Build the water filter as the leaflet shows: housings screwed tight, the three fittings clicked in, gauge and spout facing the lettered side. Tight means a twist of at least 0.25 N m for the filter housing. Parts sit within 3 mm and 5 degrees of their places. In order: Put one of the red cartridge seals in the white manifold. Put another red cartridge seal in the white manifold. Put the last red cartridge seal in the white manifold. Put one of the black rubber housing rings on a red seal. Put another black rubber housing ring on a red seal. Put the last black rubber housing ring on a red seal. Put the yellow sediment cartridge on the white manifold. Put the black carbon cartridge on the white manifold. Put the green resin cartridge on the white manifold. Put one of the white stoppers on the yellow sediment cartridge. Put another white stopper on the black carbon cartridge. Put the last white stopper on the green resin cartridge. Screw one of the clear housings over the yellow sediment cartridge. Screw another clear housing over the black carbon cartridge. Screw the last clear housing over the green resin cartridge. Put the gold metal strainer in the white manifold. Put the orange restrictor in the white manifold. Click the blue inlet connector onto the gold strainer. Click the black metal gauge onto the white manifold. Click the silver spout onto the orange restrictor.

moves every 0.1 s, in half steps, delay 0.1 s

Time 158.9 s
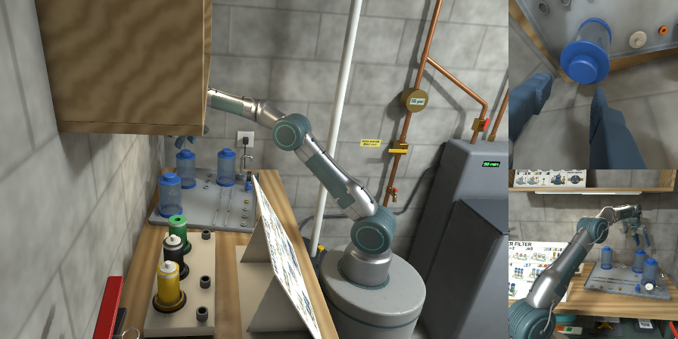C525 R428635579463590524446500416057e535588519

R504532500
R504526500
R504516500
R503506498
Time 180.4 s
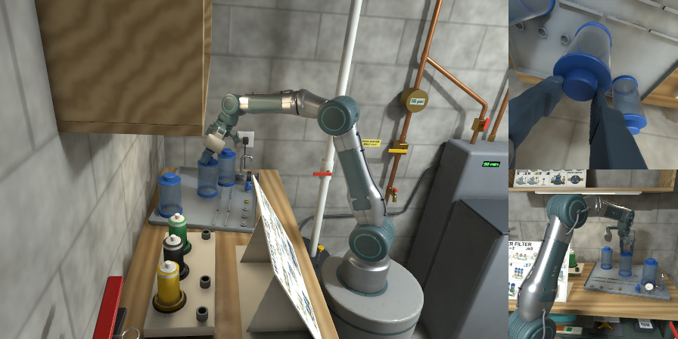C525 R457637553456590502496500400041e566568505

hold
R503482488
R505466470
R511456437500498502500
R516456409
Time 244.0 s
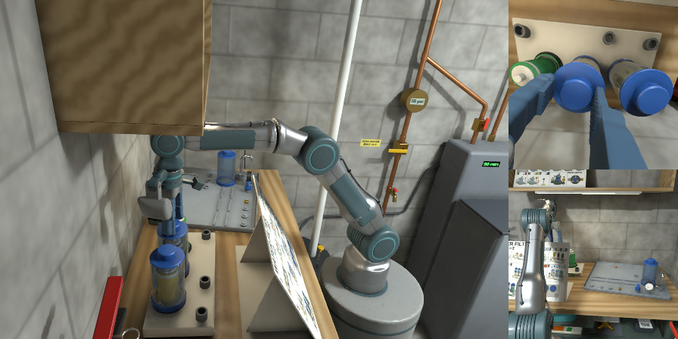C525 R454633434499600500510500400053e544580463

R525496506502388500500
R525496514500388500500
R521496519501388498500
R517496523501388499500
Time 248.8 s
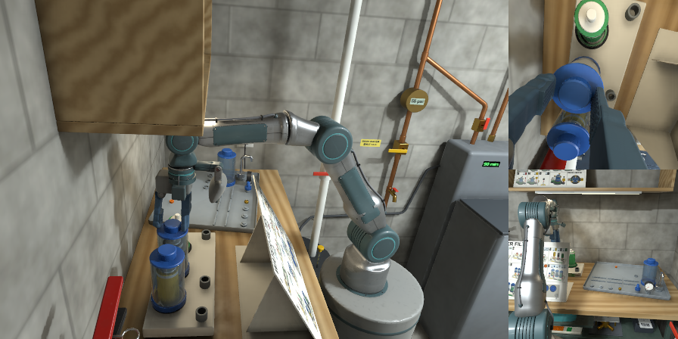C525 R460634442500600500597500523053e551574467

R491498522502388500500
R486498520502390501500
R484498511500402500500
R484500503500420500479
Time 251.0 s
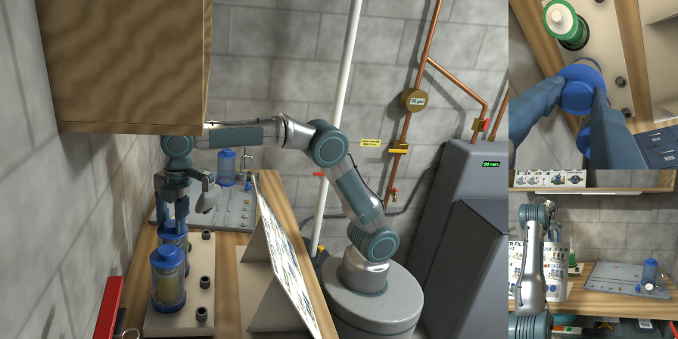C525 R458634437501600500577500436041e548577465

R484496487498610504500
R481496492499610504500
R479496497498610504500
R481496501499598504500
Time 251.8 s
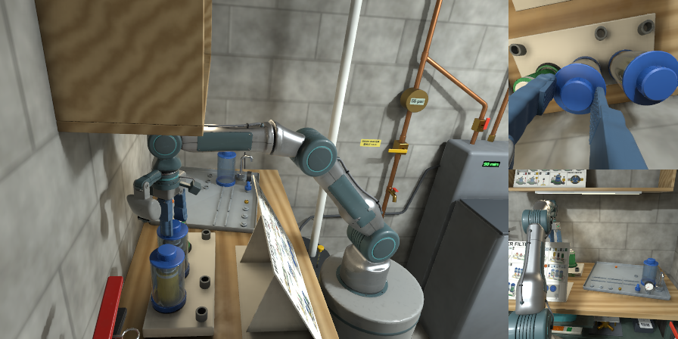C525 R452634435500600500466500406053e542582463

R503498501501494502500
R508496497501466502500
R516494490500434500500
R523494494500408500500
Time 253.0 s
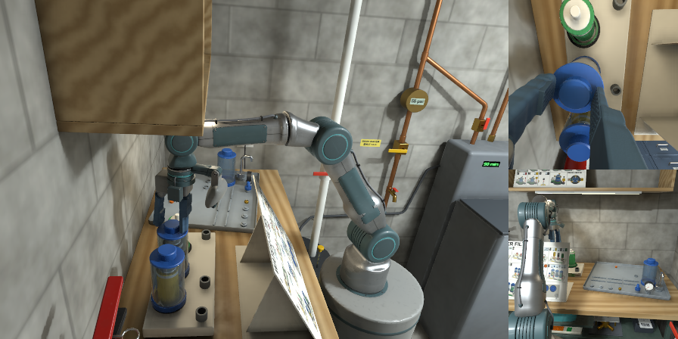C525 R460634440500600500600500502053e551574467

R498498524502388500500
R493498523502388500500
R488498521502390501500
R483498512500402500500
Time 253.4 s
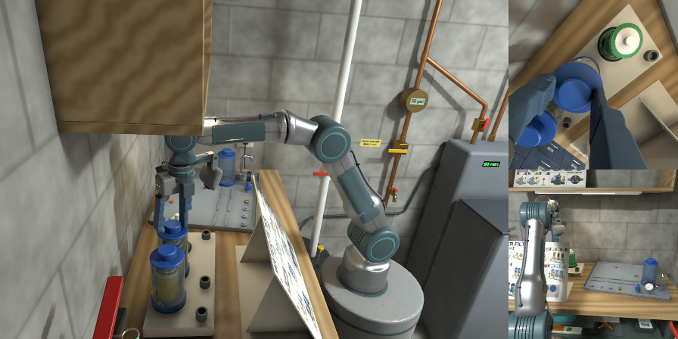C525 R458634445499600500565500576053e550575469

R484500503500420500479
R491500501503454501500
R500498500503484501500
hold
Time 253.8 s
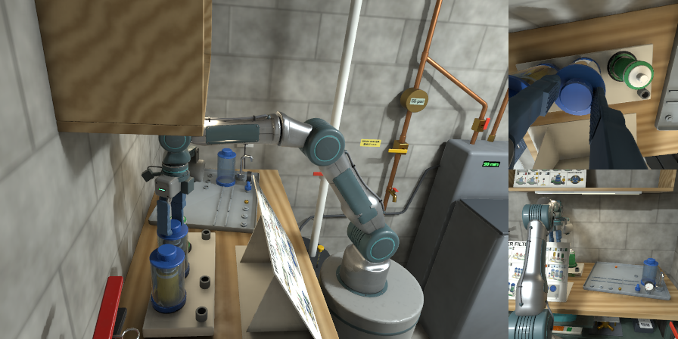C525 R455634445499600500531500595042e547577468

hold
hold
R507496502498506501500
R510496499498534501500
R516496497498566501500
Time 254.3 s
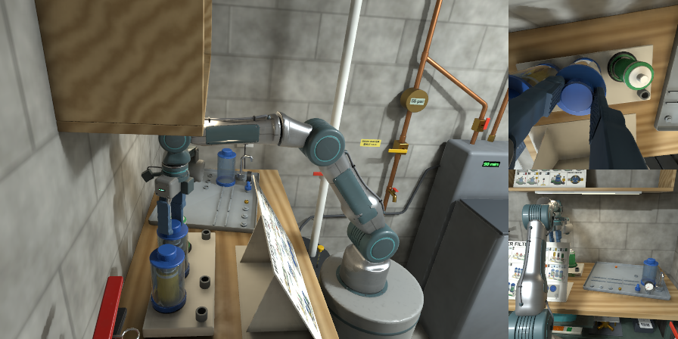C525 R455634445499600501536500593041e548576468

R518496492498592501500
R517498486497606502500
R515496483496612501500
R511496481496612502500
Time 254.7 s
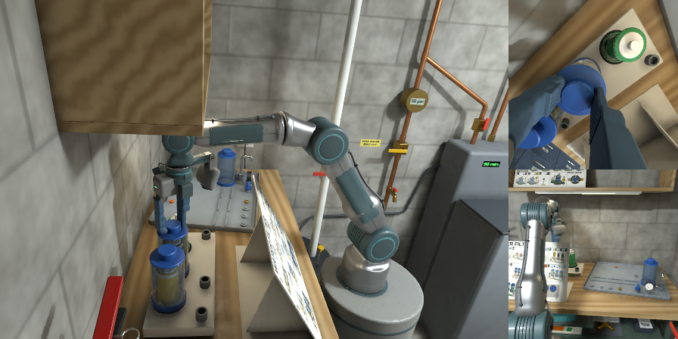C525 R458635443500600502588499547041e550575467

R506496479497612503500
R502496478495612503500
R495496480496612504500
R491498482497614505500
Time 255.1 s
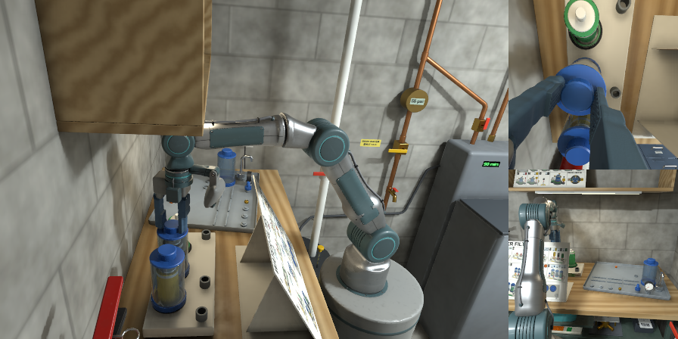C525 R459635438501600501594499466042e549576465

R486498485500616504500
R482500486498616504500
R479500490499618504500
R479500496498614504500
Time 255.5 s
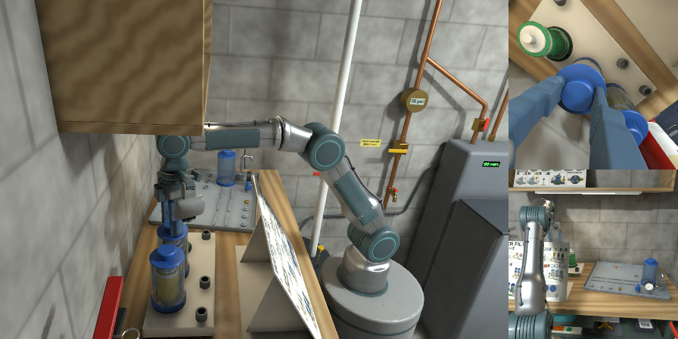C525 R456634435500600500537500407042e545580463

R481502501499602504500
R486502505502584504500
R491502505502552504500
hold
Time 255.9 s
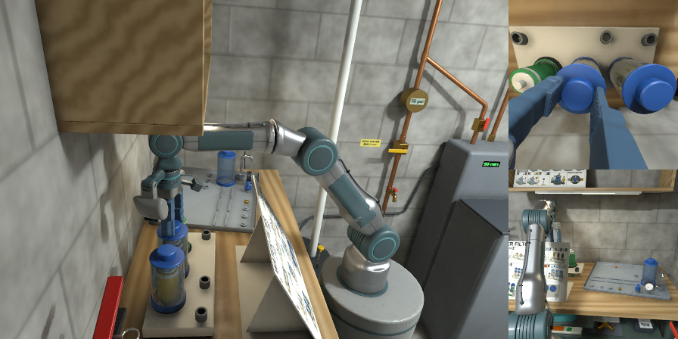C525 R452634435501600499471500404041e542582463

hold
hold
R501502504503502501512
hold
hold
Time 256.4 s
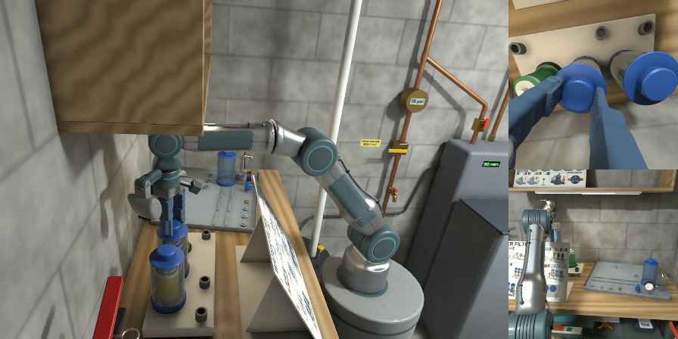C525 R452634435499600500467499405041e542582463

hold
R503500503500502500500
hold
R506498500500484500500
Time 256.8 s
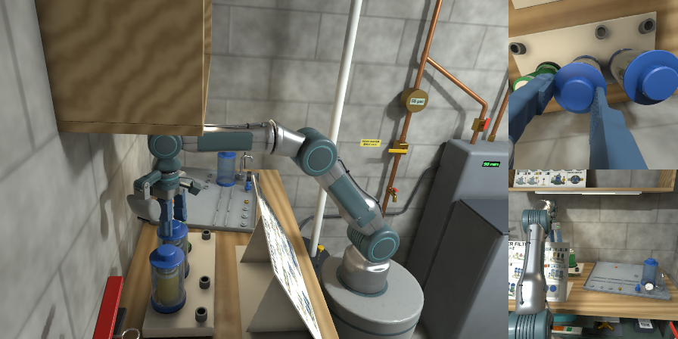C525 R452635435499600500466500406053e542582463

R511496494502458499500
R517494493502434499500
R522494496500416502500
R524496503500408500500
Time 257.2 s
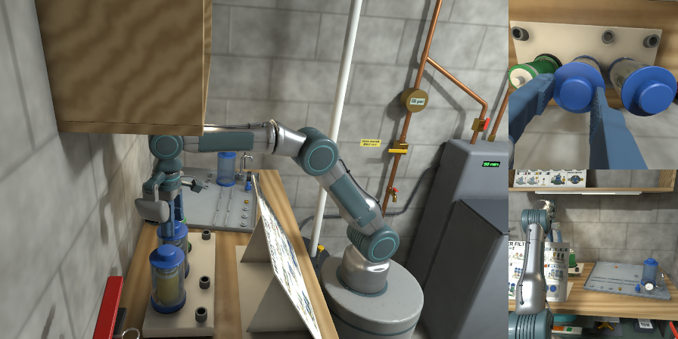C525 R454634434500600500502500400053e545580463

R525496507502406500500
R520498510502406501500
R520496514501406498500
R514498518501414498500
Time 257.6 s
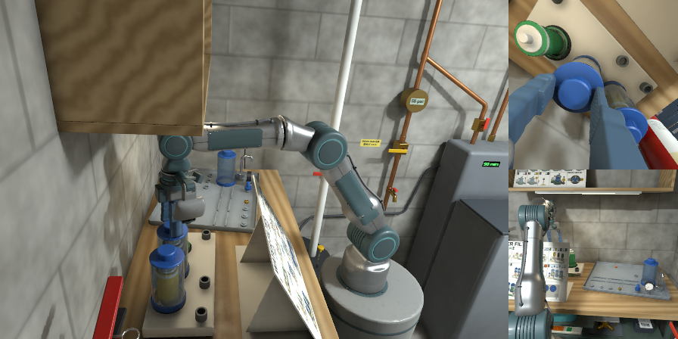C525 R458634435499600500567501426053e549576465

R506500519500424500500
R502500513500446500478
R502498508
R501498504502496499500
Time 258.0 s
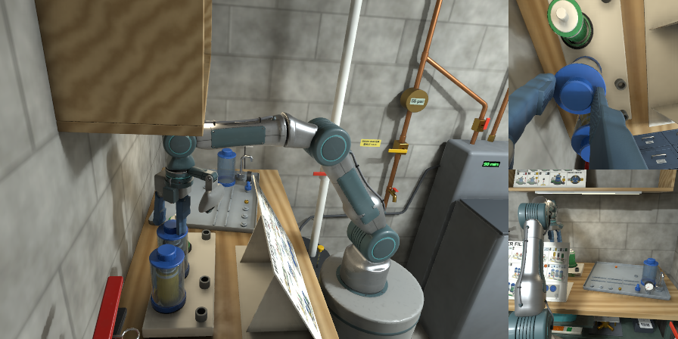C525 R459635438499600500594500466050e550575466

hold
hold
R503498501
R502498499500516500500
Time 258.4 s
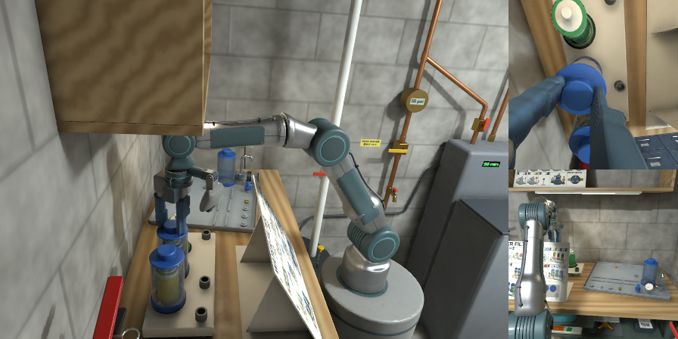C525 R459635438500600500594500466041e550576466

R498498494500544500500
R494498491499566503500
R493498490499574503500
R493500493498560504500
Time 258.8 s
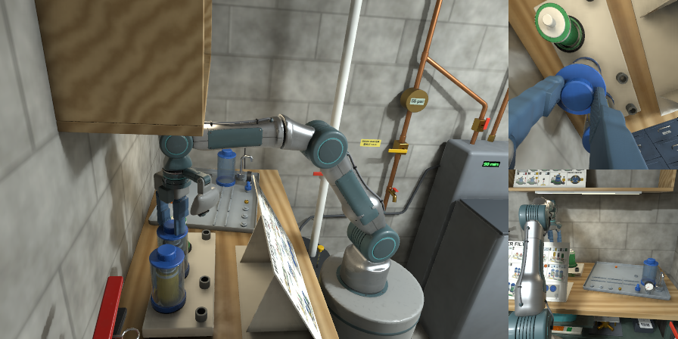C525 R458634436501600501575500433042e547577464

R495500497498532504500
hold
hold
hold
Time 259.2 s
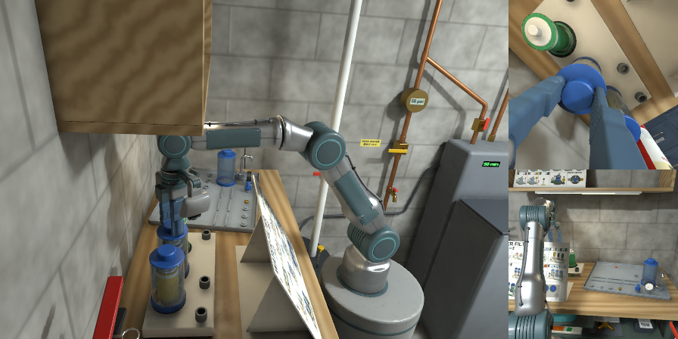C525 R458634436501600500566499425041e547578464

R500500503502504504512
hold
hold
R500500503
R502498501
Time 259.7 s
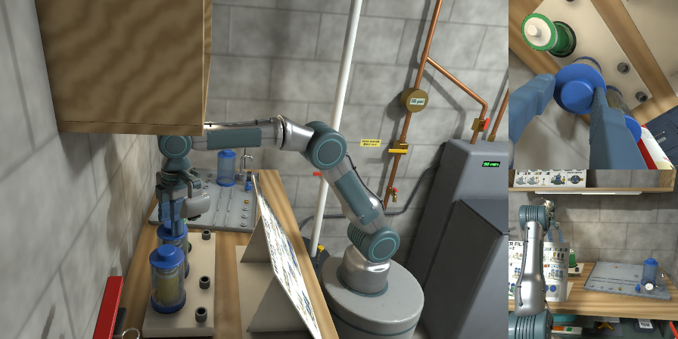C525 R458634436500600500565500424053e547577464

R506494500
R515492505496502505500
R530488518491500511500
R549484541484500518500
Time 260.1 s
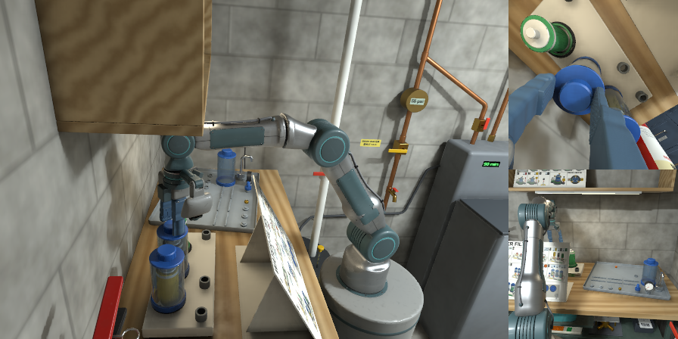C525 R460634437496600497565500424053e553573467

R566480564481502526500
R561482583482506524500
R534490599490512515500
R508498613495516506500
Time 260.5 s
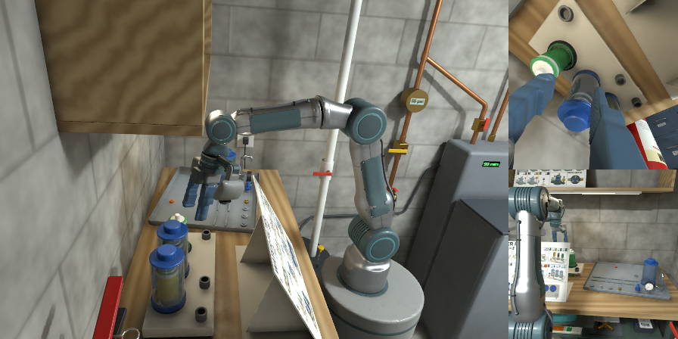C525 R471631454480597486561501421053e577562478

R503500621498518506500
R506498625498518506500
R509496627499518504500
R506496626500520504500
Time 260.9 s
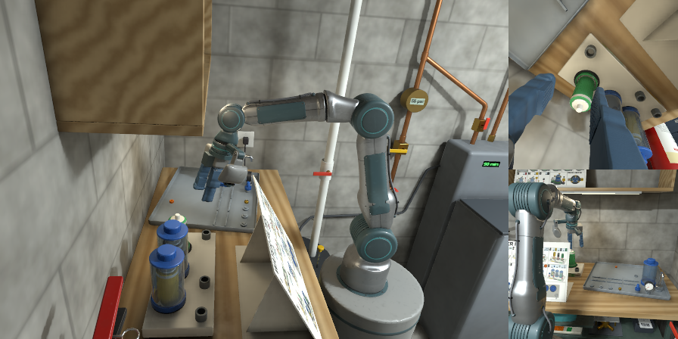C525 R471631481474596486550501413053e582560484

R505498626500518504500
R506498625500518504500
R505498625499518506500
R505496625499516506503
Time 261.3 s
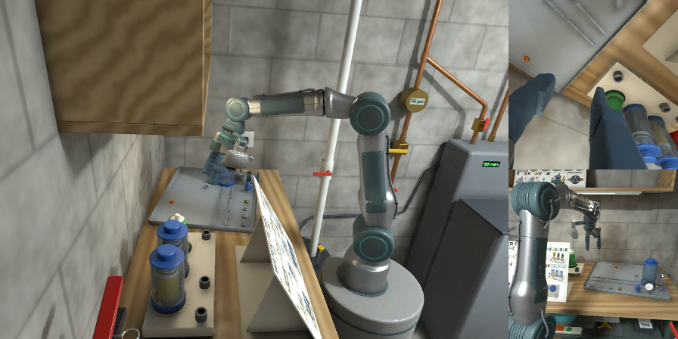C525 R472631508469594488538501407053e582560489

R507498626500516504500
R505500626500518504500
R504498624501518504500
R505498625501516504500
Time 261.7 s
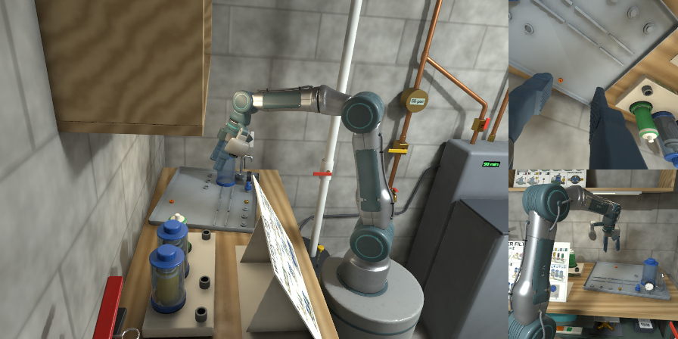C525 R473631535464593491526501403056e579562496

R505498626501516504500
R505500625501516506500
R504500624501516506500
R504498623499516506500
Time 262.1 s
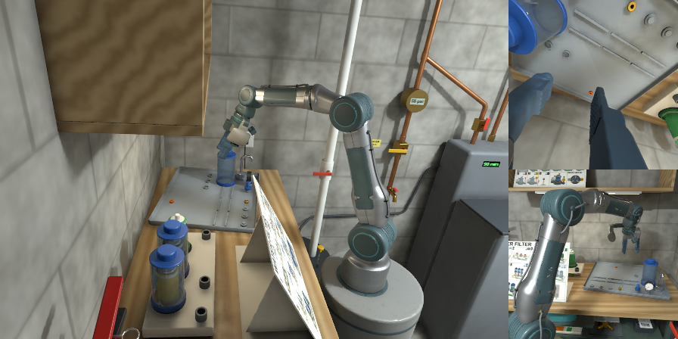C525 R474631563459591494515501401056e574566507

R504498620499516504500
R504500603500514504500
R503498575502512504500
R503498542
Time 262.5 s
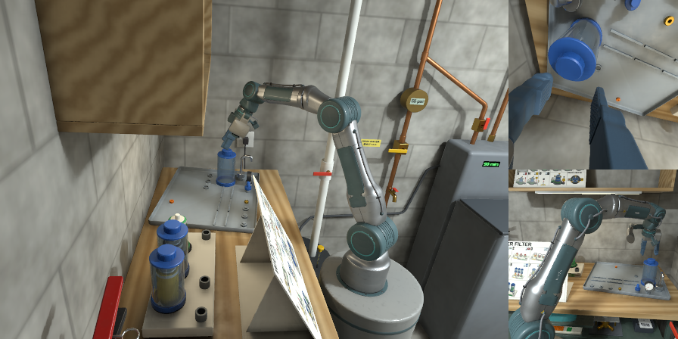C525 R474632585456590497505499400056e569571519

R501496514
hold
hold
hold
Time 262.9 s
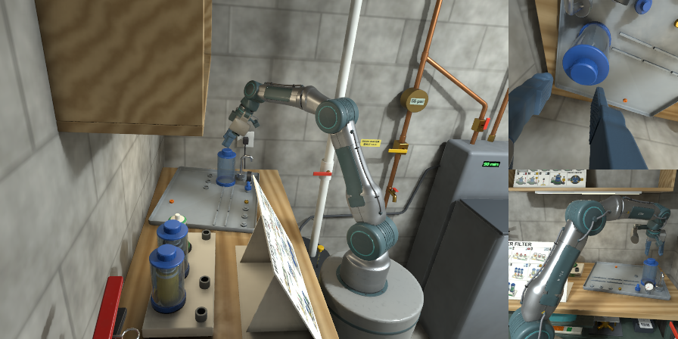C525 R474632588456590498504500400056e569572520

hold
hold
R498498494
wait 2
R502496496
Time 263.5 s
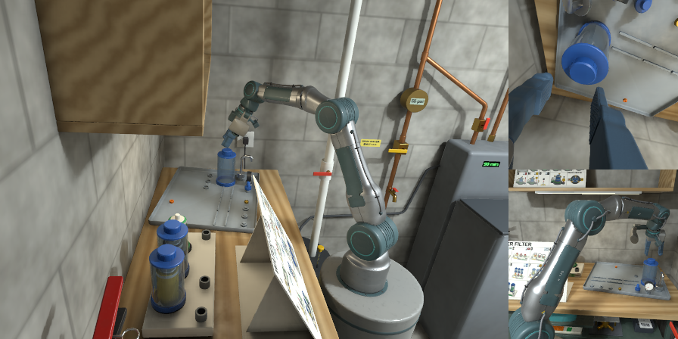C525 R474632587456590499504500400056e568572520

hold
hold
R498508498
R494522498
R494532498498500500500
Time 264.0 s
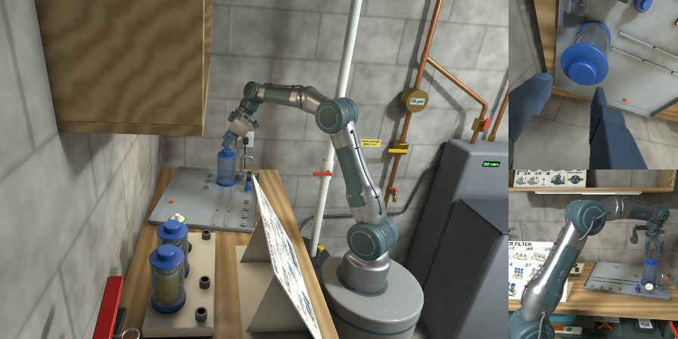C525 R473634587456590499504500400056e568572520

R498534498
R500528498
R500518498
R502508498
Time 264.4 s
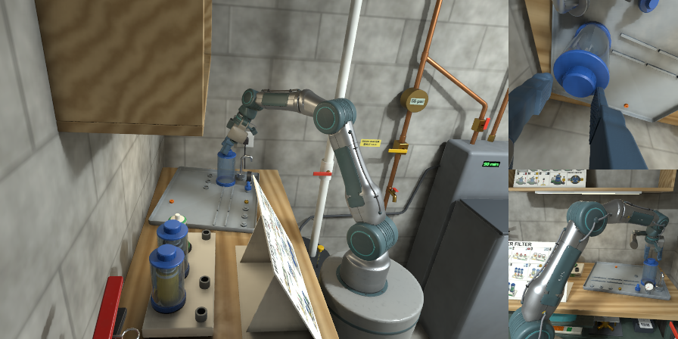C525 R473641587456590498504499400056e567573521

hold
hold
R500496498502500500475
R500498498
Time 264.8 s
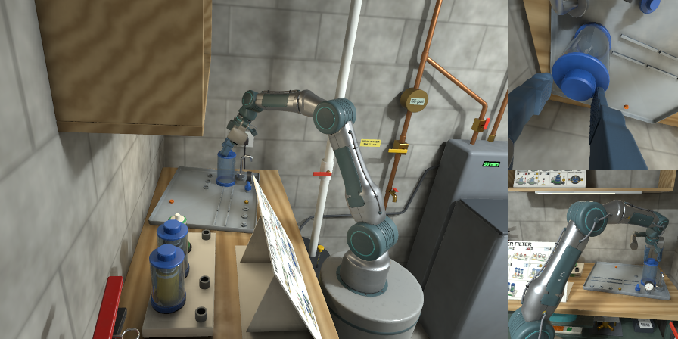C525 R473641588456590498504500400056e567573521

hold
hold
hold
R502492496
R502484496
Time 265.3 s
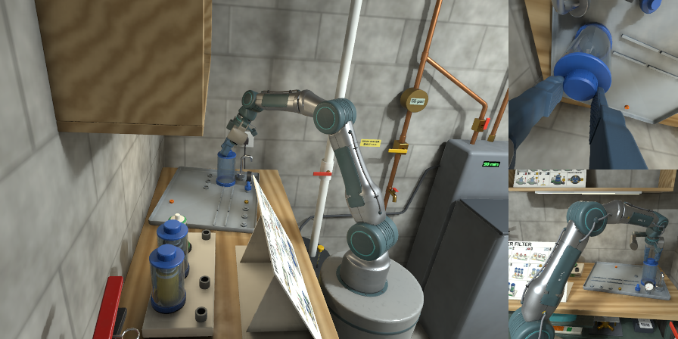C525 R473641588456590498504500400041e567573521

R500474498
R500470498500500500500
R502476496
hold
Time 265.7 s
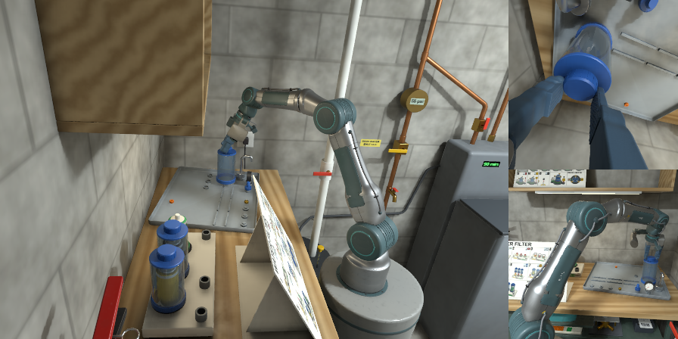C525 R473637587456590498504499400041e567573521

hold
hold
R501482484500498500500
R497466464500496502500
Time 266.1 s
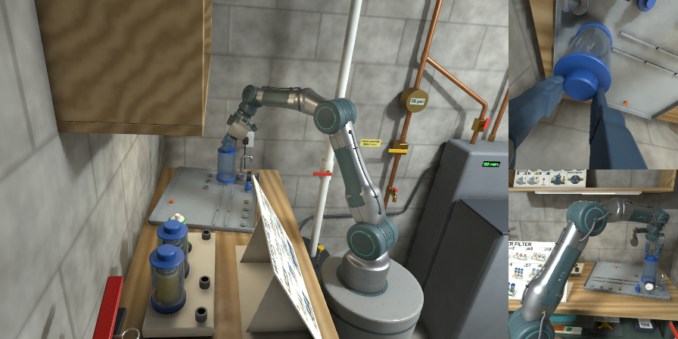C525 R473636587456590498504499400041e568573520

R493460428502492506500
R491464395502488508500
R490464379500488506500
R488462376500490504500
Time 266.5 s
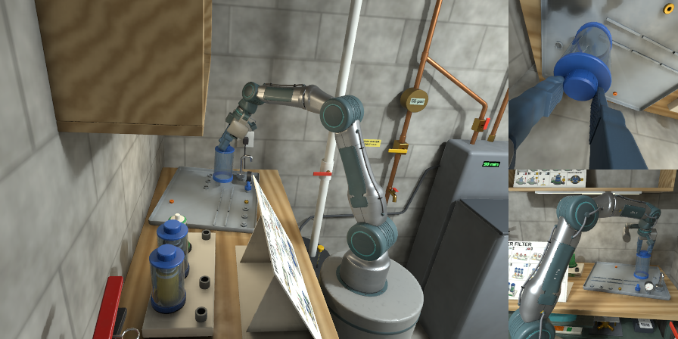C525 R471629570452588495510500401041e574566509

R486460378500492504500
R488458377499492504500
R489456379497494504500
R489456381497494504500
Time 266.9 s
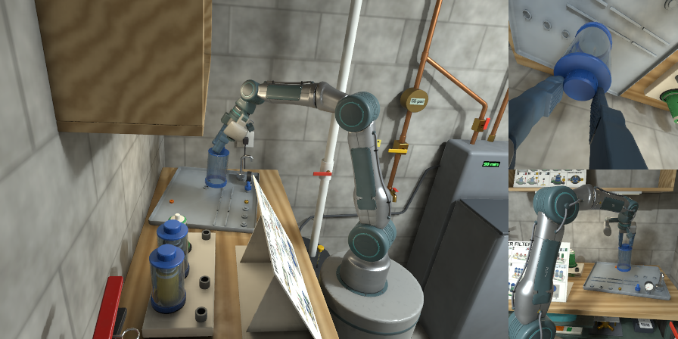C525 R468621544450586493516501401041e581561497

R489454381
R488454380500496502500
R489456378500494502500
R488456380499494504500
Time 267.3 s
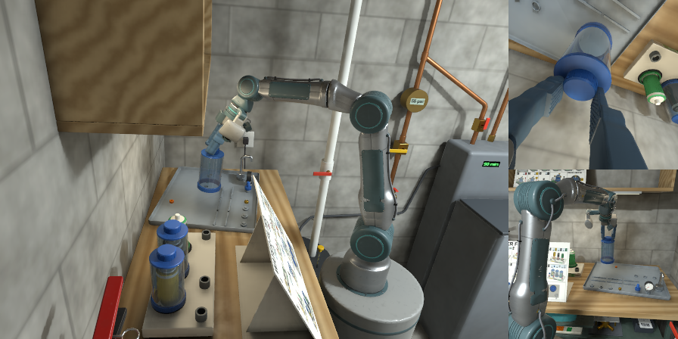C525 R465612518449586491519501402041e587559489

R487456381497494504500
R487460379497492504500
R484464378499492506500
R484468377501490506500
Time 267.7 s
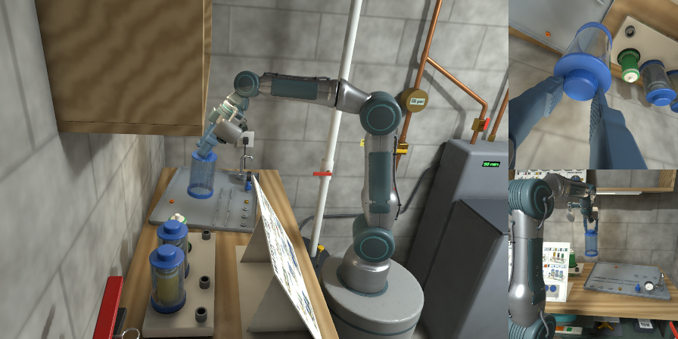C525 R462604491448585488523501403041e589559484

R482476380500486508500
R479486386501484511500
R484492409501486511500
R488494437499490508500
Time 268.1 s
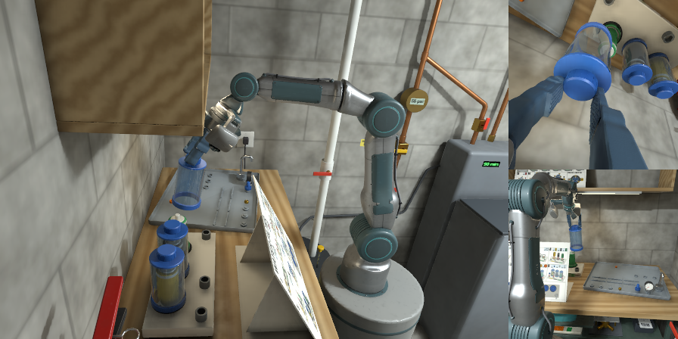C525 R458600466444582485532504405041e588559481

R494496470499494504500
R500498494
hold
hold
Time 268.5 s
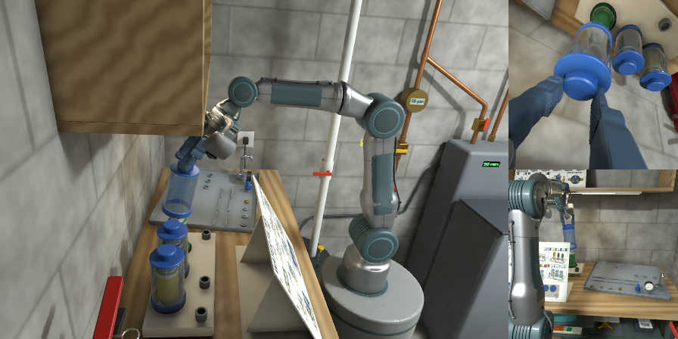C525 R456600460443580482535504406041e587559481

hold
hold
R503496503
R504496506
hold
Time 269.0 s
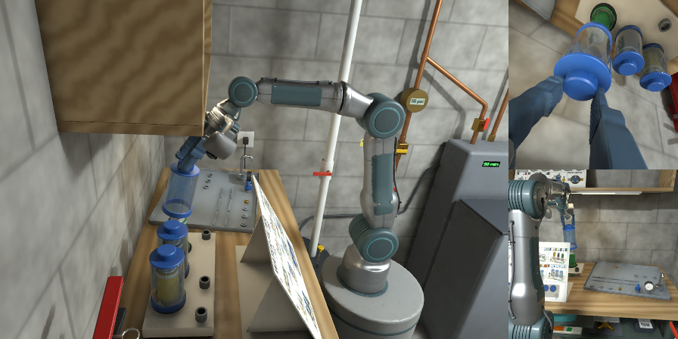C525 R457600460443580482535504406041e587559481

hold
hold
R502514496503494499500
R500530494503490497500
R497540497502486496500
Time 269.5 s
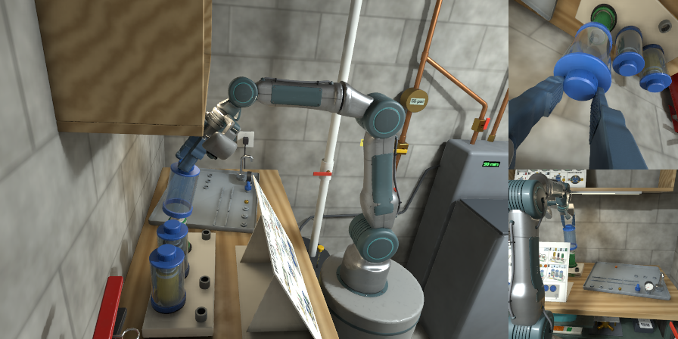C525 R456603460444581482538505408041e586560481

R498540499503484495500
R502542501504482496500
R502544501504480497500
R502544501504478498500
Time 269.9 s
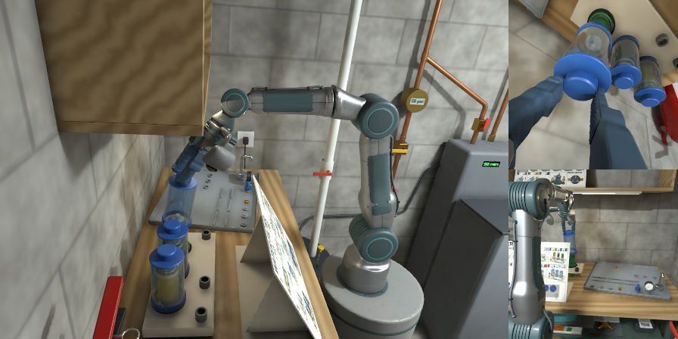C525 R455613459450583477550506413041e582560481

R499544502504476493500
R494542501505472489500
R493538502504470485500
R496530502503468487500
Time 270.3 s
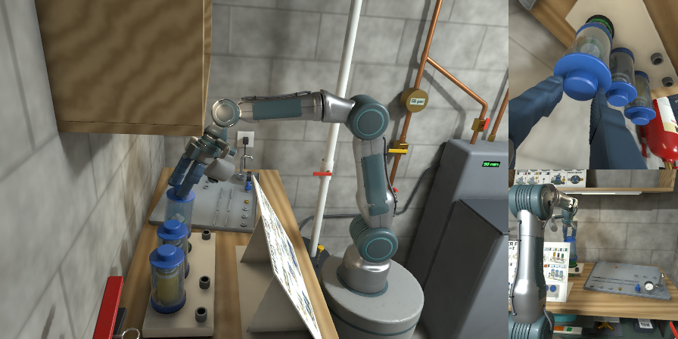C525 R454623459460587470566504425041e573563482

R501520501503466491500
R504510502502472496500
R504504502500480497500
hold
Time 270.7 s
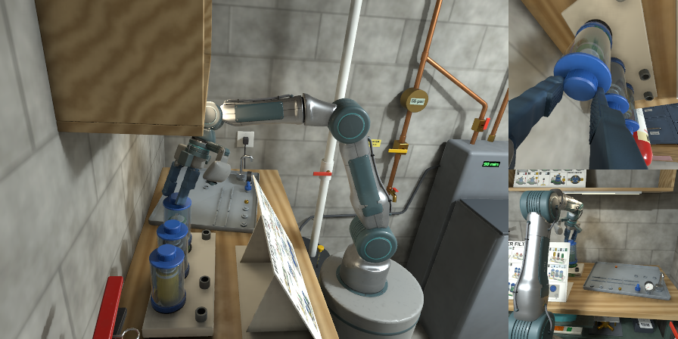C525 R454627459473589464581501442041e565566483

hold
R504496502500500500500
hold
R501498502
R501504502
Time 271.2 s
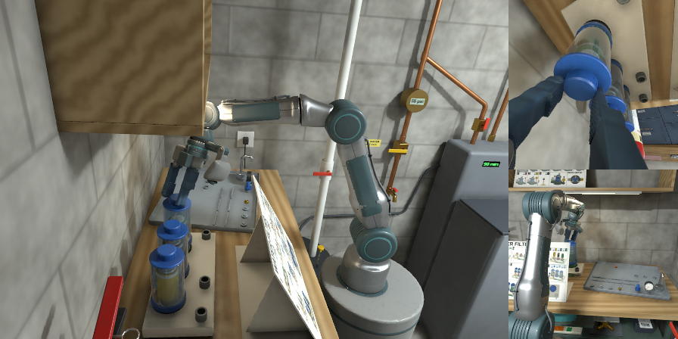C525 R454628459475589463583500444041e564566483

R503512501499500498500
R504512502
R502508503500502500500
R500502500501518502500
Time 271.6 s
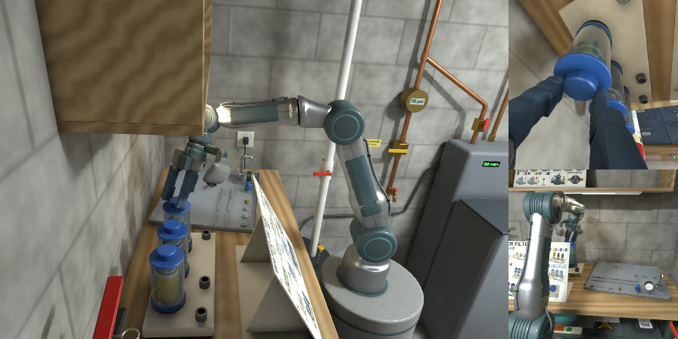C525 R453631460476589462583499444041e564566483

R496500498503536501500
R492500499503550500500
R492500500501558501500
R489500501500560503500
